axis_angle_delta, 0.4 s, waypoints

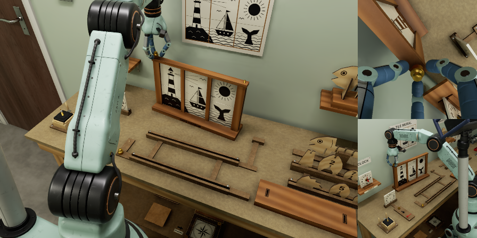R 572 154 263, 0 1 -100, -30 96 1, 29, tips 0 -22 146, 20 11 147, -19 12 147. Base. Camera -248 -314 754, 68 31 -66, 40 -91 -1

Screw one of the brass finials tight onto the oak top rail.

position: 0.0 0.0 0.0; rotation: 0.00 -0.01 1.00 48.6; gripper: 1.8; thumb: 0.0 0.5 0.0; index: -0.5 -0.3 0.0; middle: 0.5 -0.3 0.0
base: 0.0 0.0 0.0
